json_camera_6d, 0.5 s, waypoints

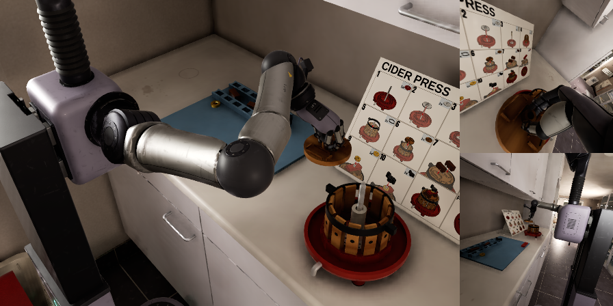R 212 -23 1061, 20 65 73, 74 39 -55, 16, tips 12 20 104, 20 50 105, 5 49 106, -9 36 47. Base. Camera 868, -7 -78 -63
{"arm": {"position": [0.212, -0.023, 1.061], "rotation": [0.645, -0.650, 0.401, 0.737, 0.391, -0.551], "gripper": 0.016, "thumb": [0.012, 0.020, 0.104], "index": [0.020, 0.050, 0.105], "middle": [0.005, 0.049, 0.106], "ring": [-0.009, 0.036, 0.047]}, "base": [0.000, 0.000, 0.000]}

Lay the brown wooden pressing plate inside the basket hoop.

{"arm": {"position": [0.262, 0.037, 0.955], "rotation": [0.732, -0.598, 0.327, 0.644, 0.450, -0.618], "gripper": 0.002, "thumb": [0.013, 0.032, 0.101], "index": [0.019, 0.044, 0.103], "middle": [0.005, 0.044, 0.103], "ring": [-0.009, 0.036, 0.047]}, "base": [0.000, 0.000, 0.000]}
